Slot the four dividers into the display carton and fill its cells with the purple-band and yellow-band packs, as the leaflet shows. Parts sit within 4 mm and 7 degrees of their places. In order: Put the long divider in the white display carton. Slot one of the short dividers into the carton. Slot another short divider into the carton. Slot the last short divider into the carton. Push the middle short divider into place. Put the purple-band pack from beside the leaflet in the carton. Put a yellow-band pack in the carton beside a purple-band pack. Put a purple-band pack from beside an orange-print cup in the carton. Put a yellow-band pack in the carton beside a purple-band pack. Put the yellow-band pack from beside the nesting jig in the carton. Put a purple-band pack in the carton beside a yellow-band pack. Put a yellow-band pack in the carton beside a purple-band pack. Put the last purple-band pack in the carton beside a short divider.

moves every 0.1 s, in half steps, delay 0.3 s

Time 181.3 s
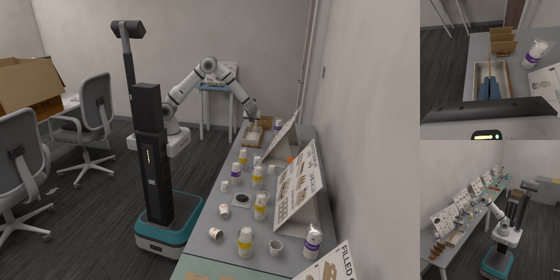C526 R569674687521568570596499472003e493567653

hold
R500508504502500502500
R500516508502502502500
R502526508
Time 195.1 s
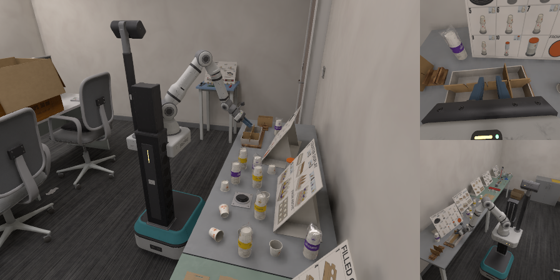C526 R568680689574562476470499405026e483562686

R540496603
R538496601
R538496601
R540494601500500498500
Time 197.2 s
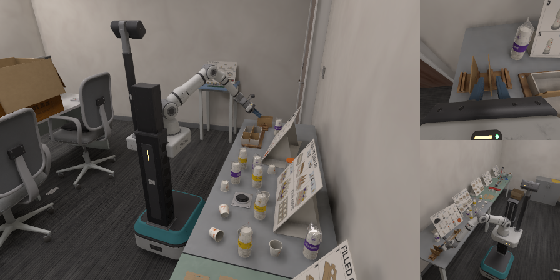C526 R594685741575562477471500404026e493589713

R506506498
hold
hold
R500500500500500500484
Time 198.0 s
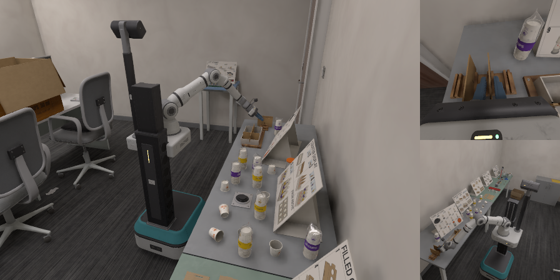C526 R599692740575562477471499404010e497595713

hold
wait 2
R500486500
R498468498
R498440498
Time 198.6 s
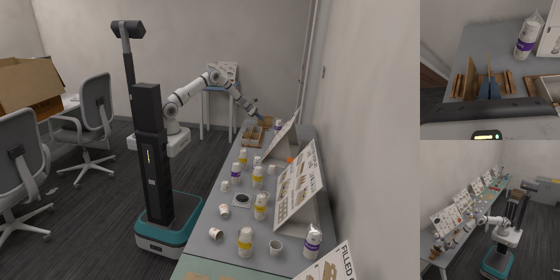C526 R599692740575562477471499404002e497595713

R496422494
R488422480
R477434460
R463456439
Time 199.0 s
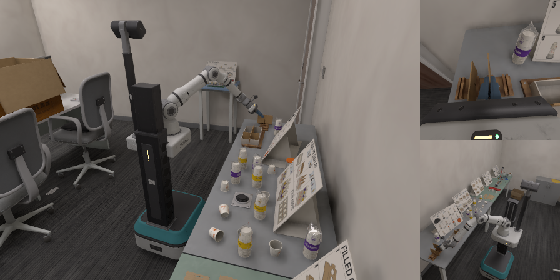C526 R599680739575562477471500404002e493588710

R450478421
R442492409
R440496405
R440498405
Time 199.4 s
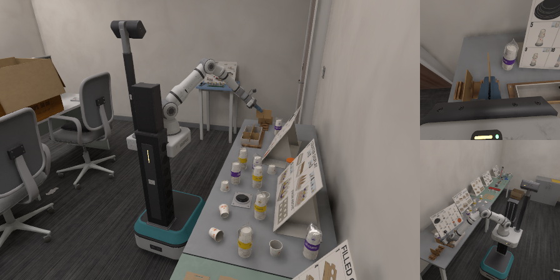C526 R591670727575562478472500404002e487573702

R440498403
R440498403
R442500407
R450506421
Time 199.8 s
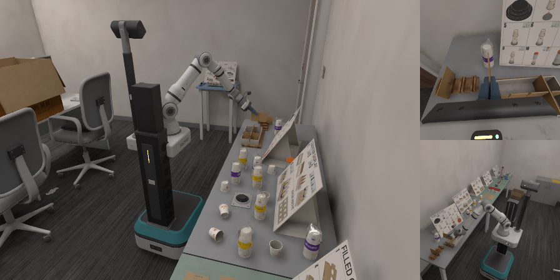C526 R579669709576562478472500404002e482564694

R461510439
R475512461500502500500
R488510480
R496508492
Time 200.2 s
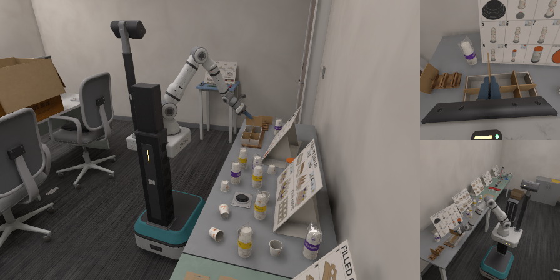C526 R568670691575562478472500404002e476556684

hold
R500500500
hold
hold
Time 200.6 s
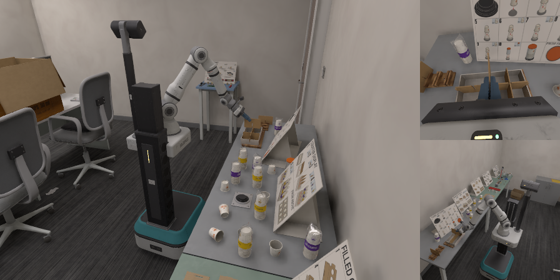C526 R565672687575562477471500404002e476556682

R502504500498500502500
R504510500
R504516500
R502520500
R500526500
R500530500
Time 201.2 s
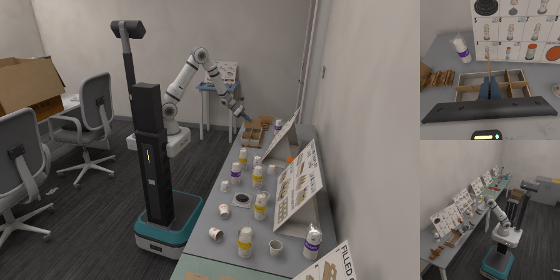C526 R565673687575562477471499404002e477556683

R500530500
R500530500
R500528500
R500530500
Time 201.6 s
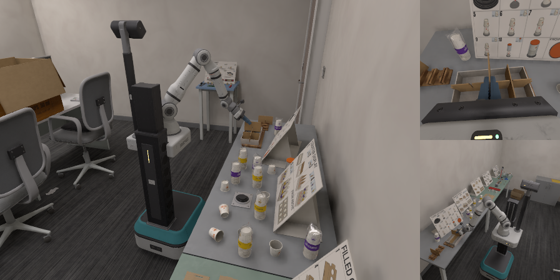C526 R566679687575562477471499404002e482561685

R500532500
R500536500
R500532500
R500524500
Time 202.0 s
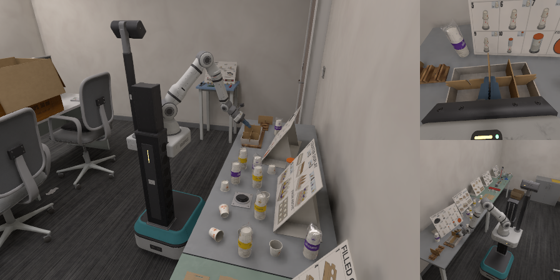C526 R566686687575562477471499404002e486565686

R500516498
R500510500
R498504500
R498504500
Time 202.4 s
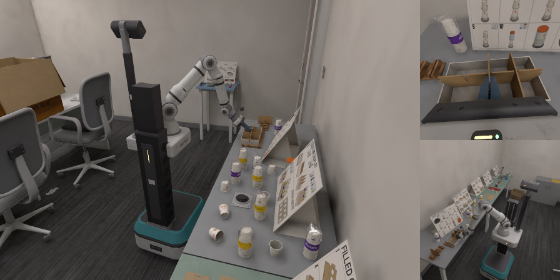C526 R566692687575562477471499404002e490569688

hold
hold
R500502500500500502511
R500500500
hold
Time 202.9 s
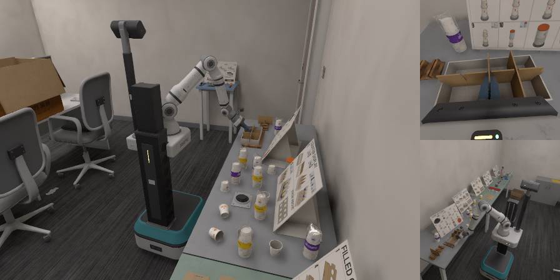C526 R566692687575562477471499404002e490569688

hold
hold
hold
hold
R500486500500500500507
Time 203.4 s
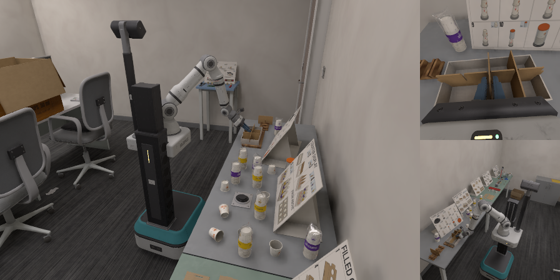C526 R566692687575562477471499404013e490569688

R502470502
R504458514
R511454530500500498513
R519460554
R528472573
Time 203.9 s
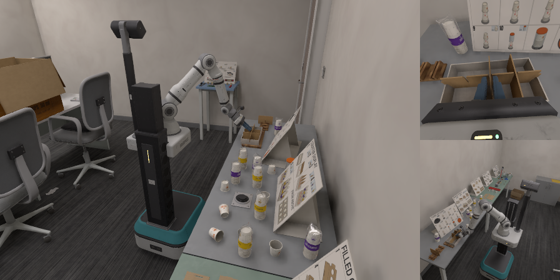C526 R566687688575562477471499404013e487566687

R534486589
R536494599
R536496601
R538496599
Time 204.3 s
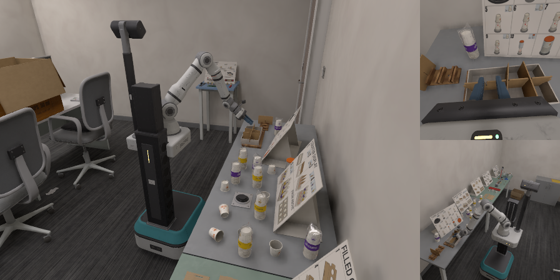C526 R572681703575562476471499404026e484566693

R538496599
R536496601500498498500
R536496601
R536496599
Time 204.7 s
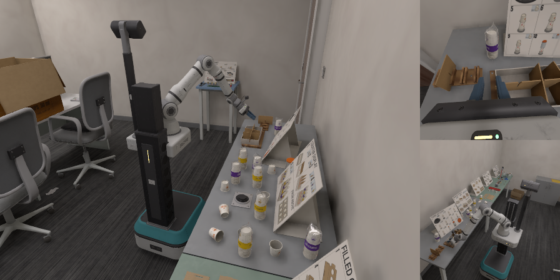C526 R579680722575562476471499404026e485571702

R534496591
R530496579
R523496558
R515498536
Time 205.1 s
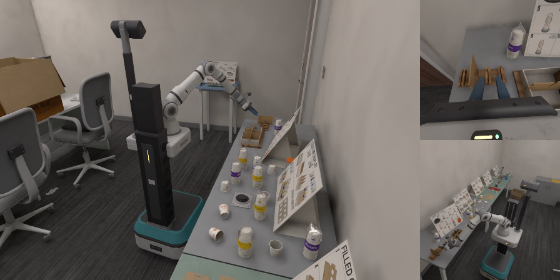C526 R587680744575561476471499404026e487581712

R506498518
hold
hold
hold
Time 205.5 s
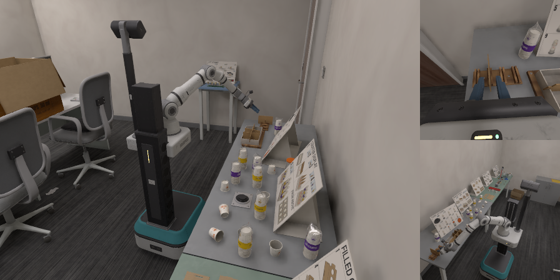C526 R592679755575561476471499404026e489591719

R510508496
R520520494
R532534491502500500500
R538540489
R536540489
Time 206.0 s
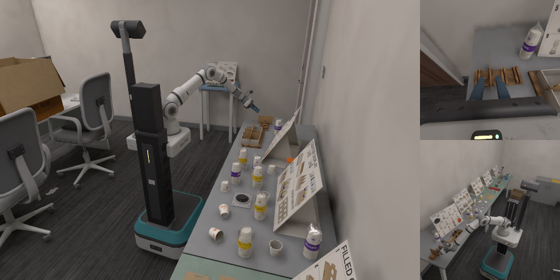C526 R593680755576561477471499404026e491593719

R528534491500500500490
R518524494
R512514496
R506508498
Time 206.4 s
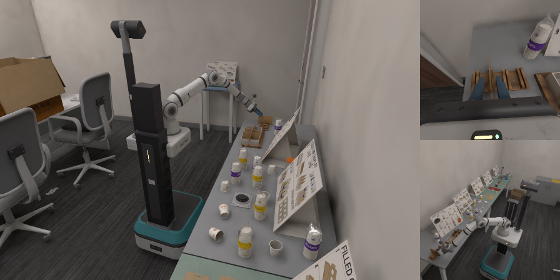C526 R601689753575561477471500404026e496602718

hold
hold
R500498500500500500484
hold
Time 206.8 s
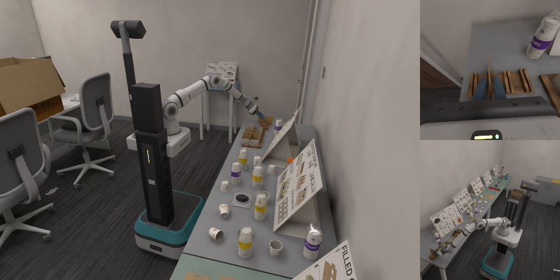C526 R603692752575562477471500404016e497604718

hold
hold
hold
hold
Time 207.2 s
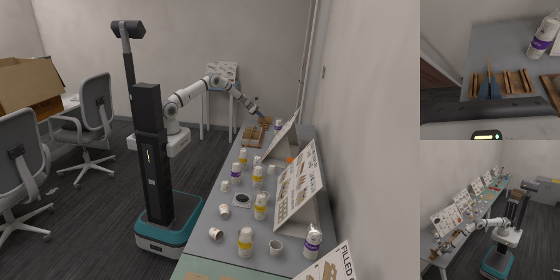C526 R603692752575562477471500404003e497604718

R498486500
R498468500
R498442500
R498426496
R488422482
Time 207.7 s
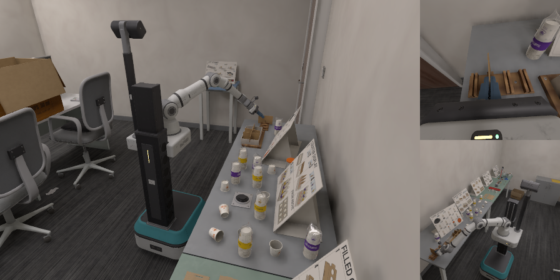C526 R603689752575561477471500404002e496602718

R477432462
R465454441
R452478425
R444490413
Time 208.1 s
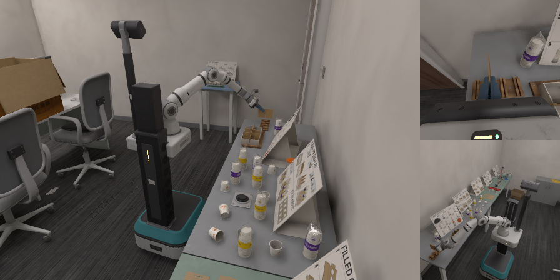C526 R601675749576561477471500404002e493593715

R442496409
R440498407
R440498405
R442498407
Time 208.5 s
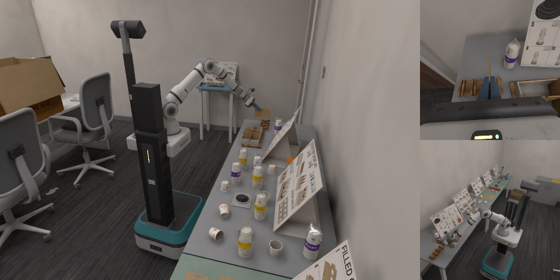C526 R589670730576561477472500404002e485573704

R444500409
R452504423
R461510441
R475514463
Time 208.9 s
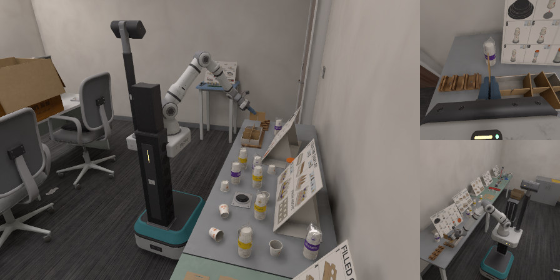C526 R576669710576561477472500404002e479562694

R490512480
R498506492
hold
hold
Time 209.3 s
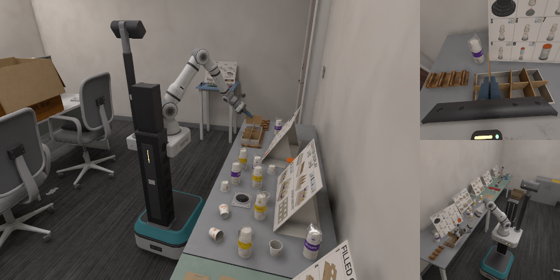C526 R570671701576561477471500404002e478559690

R500506500
R502512498
R502518498
R502522498
R500526500
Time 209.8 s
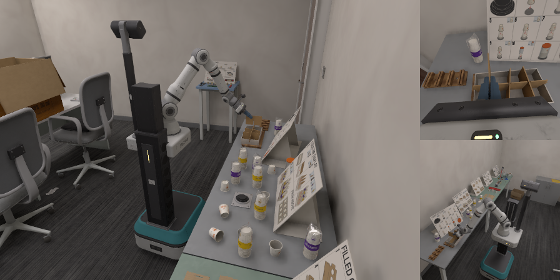C526 R570673701576561477471500404002e479560690

R500530500
R500530500
R500530500
R500528500
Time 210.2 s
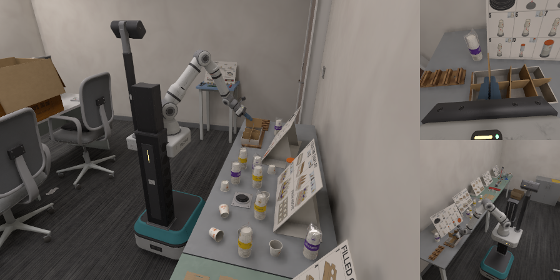C526 R570678701576561477471500404002e482563692

R500530500
R500534500
R500536500
R500530500
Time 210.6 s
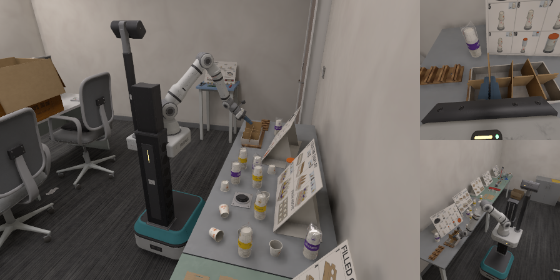C526 R570684701576561477471500404002e486567694

R500524500
R500516500
R500510500
hold
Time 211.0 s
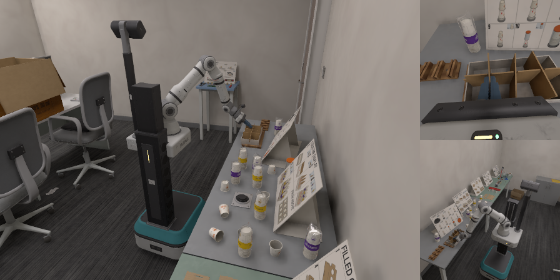C526 R570691701576561477471500404002e490572696

hold
R500504500498500502511
R500502498
hold
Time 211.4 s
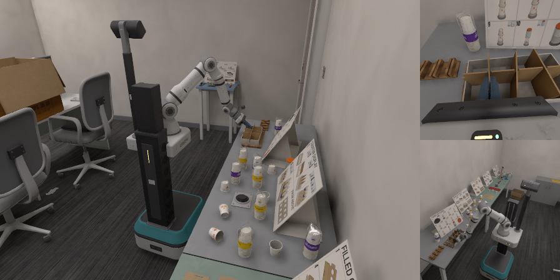C526 R570692701576561477471500404002e490572696

R500500500
hold
hold
hold
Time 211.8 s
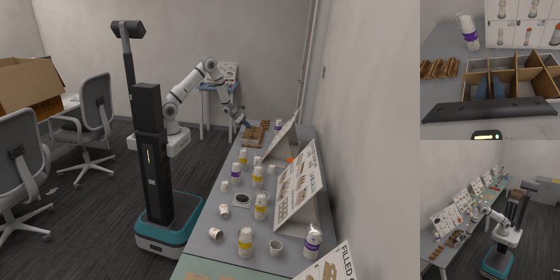C526 R570693701575562477471499404013e490573696

hold
R500488498500500500527
R500472498
R498454498
R496442494
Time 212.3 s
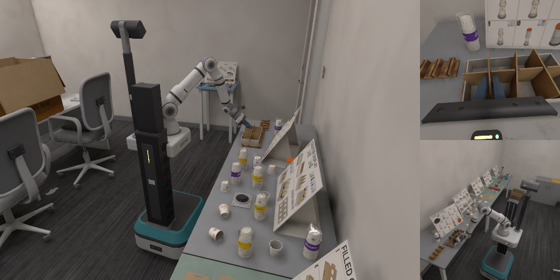C526 R570692701575562477471499404013e490572696

R494450480
R489466462
R483486448
R481504442
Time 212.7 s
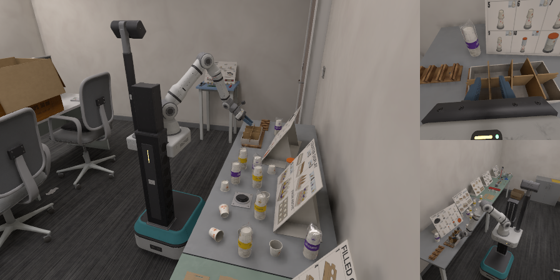C526 R569681699575562477471499404040e483564691

R485522454
R491536472
R498546488
R500548496
